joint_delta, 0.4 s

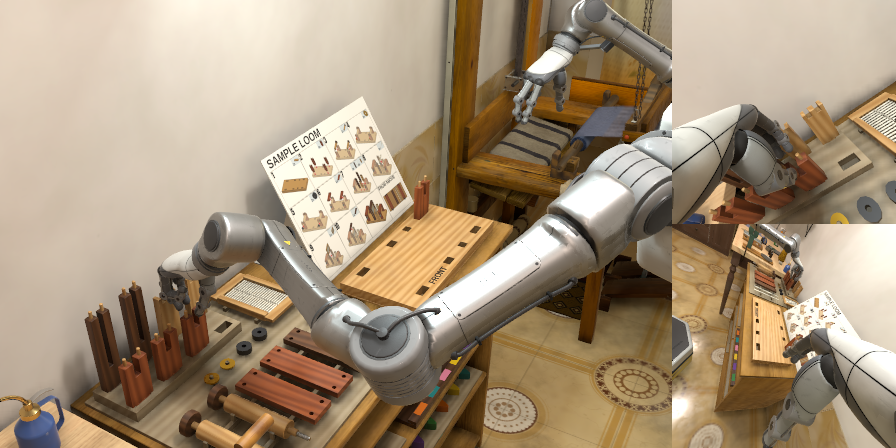R joints 48 51 -19 96 95 -93 -39, 648 -269 1003, 0 0 -100, 13 99 0, 104, tips 9 -10 133, 26 112 135, 6 113 135, -10 43 72. L joints 10 64 -5 91 42 -57 35, 617 671 883, 11 4 -99, -91 -39 -12, 23, tips 15 -31 134, 26 -71 135, 7 -70 135, -11 -43 71. Torso joints 708. Base. Camera -424 1069 1678, 71 -49 -51, -58 -82 -2

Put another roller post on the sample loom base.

Rt500500500i500500500m500500500r500500500 L494460481464459544495499t500499500m500500500r500500500 B500500500
